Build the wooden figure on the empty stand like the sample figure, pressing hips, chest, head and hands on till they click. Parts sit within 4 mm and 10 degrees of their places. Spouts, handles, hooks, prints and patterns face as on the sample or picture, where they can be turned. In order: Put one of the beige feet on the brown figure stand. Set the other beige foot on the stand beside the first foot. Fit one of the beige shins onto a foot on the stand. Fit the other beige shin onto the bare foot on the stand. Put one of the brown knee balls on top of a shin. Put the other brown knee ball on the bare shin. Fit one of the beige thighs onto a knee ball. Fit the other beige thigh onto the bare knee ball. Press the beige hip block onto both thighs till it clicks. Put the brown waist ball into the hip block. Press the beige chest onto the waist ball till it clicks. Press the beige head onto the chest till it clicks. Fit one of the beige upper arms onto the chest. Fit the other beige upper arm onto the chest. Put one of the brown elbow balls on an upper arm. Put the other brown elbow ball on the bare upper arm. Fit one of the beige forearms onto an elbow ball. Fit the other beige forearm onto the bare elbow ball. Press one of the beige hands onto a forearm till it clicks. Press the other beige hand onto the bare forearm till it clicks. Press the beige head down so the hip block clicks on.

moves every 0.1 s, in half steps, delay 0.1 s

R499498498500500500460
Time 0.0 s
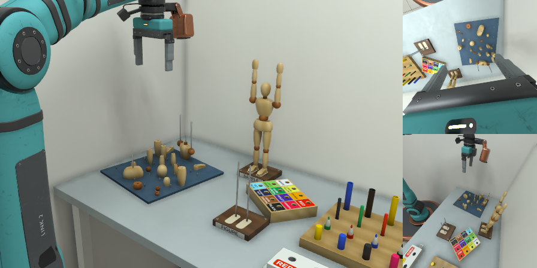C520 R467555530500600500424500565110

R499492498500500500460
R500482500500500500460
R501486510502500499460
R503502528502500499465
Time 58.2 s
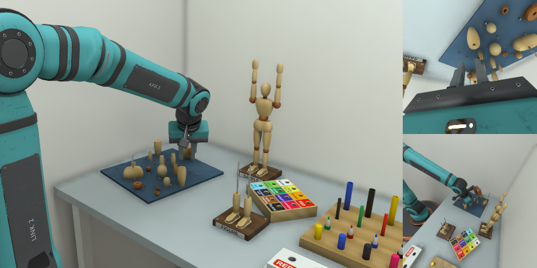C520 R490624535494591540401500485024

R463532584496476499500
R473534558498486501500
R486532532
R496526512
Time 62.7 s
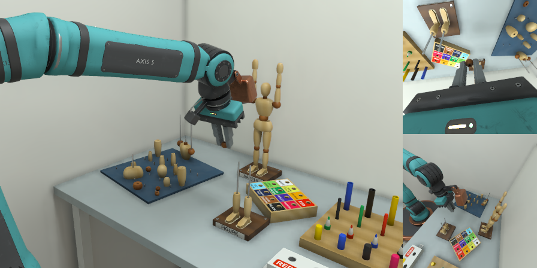C520 R518596490520593532417499556017

R540496430500516500500
R525512456
R513520477
R503520490497500499500
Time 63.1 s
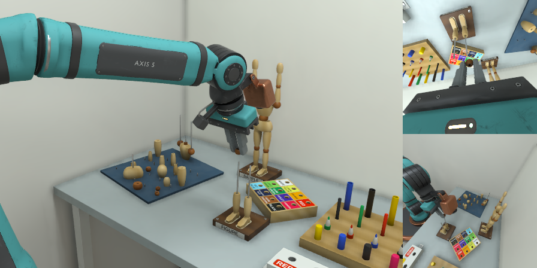C520 R525596478523593530423499563017

R501512497
R500506500
hold
R497500499
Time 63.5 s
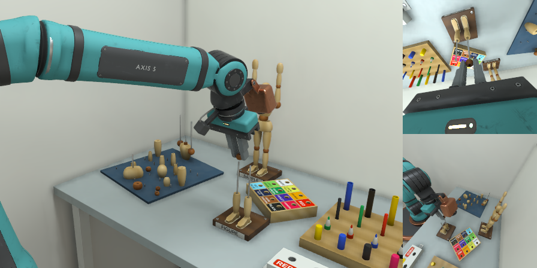C520 R526599478524593529423500563017

hold
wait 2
R497504499
R496510499
R496514499
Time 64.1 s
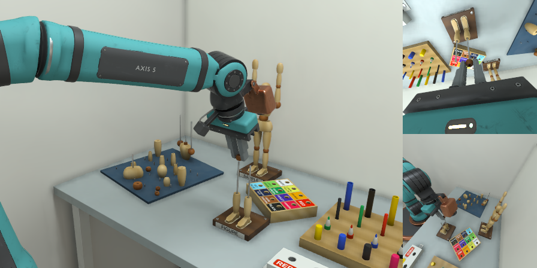C520 R525599478524593529423500563017

R497516499
R498530501
R500548500
R497566499
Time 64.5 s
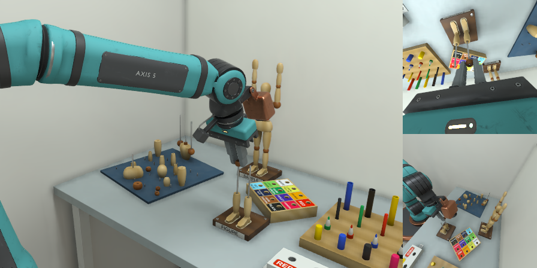C520 R525604478524593529423500563017

R499574498
R497568499
R499556498
R497538499
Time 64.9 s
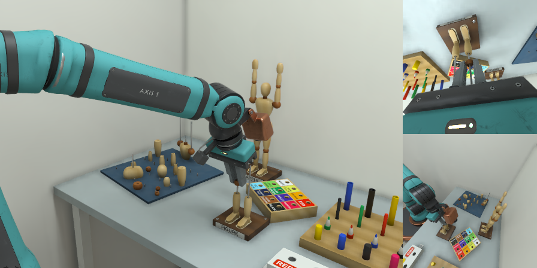C520 R525619478524593529423500563017

R497524499
R497510499
hold
hold
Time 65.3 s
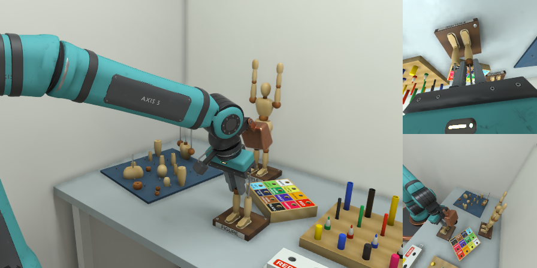C520 R525622478524593529423500563017

R499498498500500500510
hold
hold
hold
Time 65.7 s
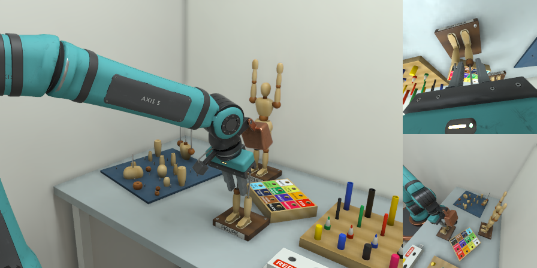C520 R525622478524593529423500563027

R497496499
R494484496
R490468491
R485442482
R480426477
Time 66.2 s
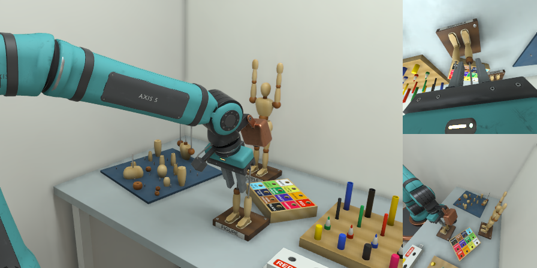C520 R524619477524593529423500563027

R473426484502498499500
R466438499502496499500
R450460527502488499500
R435478552502478499500
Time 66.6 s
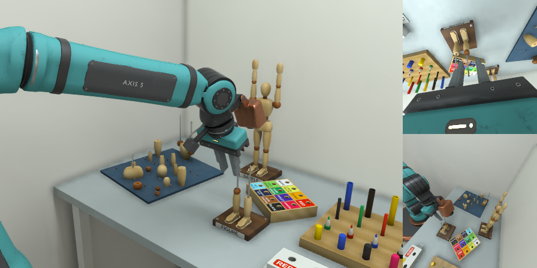C520 R517605476523592531421500561027

R430496568505468496500
R430506574507462496500
R433514577508458497500
R433520577508458499500
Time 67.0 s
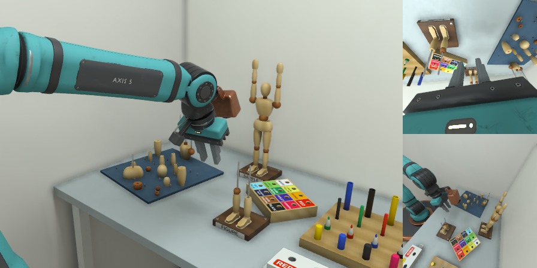C520 R506605488519591537410501545027

R433524577508458499500
R433524577508458499500
R436524579508458499500
R438526578509456501500
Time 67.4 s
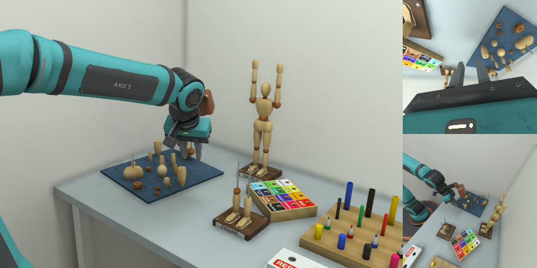C520 R494610503509589544402501519027

R438526578509456501500
R438526578509458501500
R436526579509458501500
R435526577510458503500
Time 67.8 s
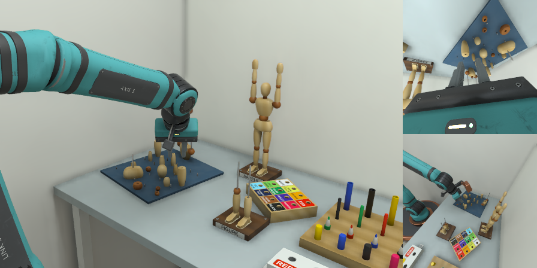C520 R483615518496587549400500491027

R437528576510458503500
R437530576510458503500
R437530576508456504500
R437534576508458504500
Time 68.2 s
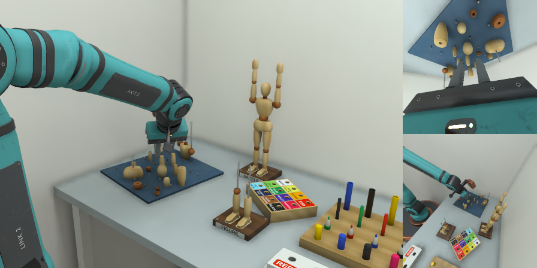C520 R471621532481584550407501464027

R439538576508464504500
R442542572506474504500
R457542553503484503500
R474540530
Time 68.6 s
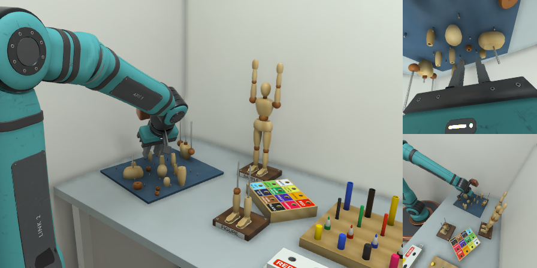C520 R459629548469582547417500445027

R489528510
R496518501
R500510500
hold
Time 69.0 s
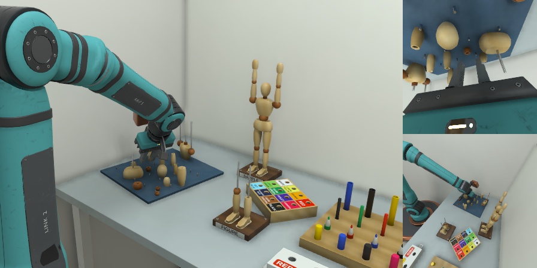C520 R458634549468582547417500444027

hold
R499498498
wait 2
R501508497
R501520497
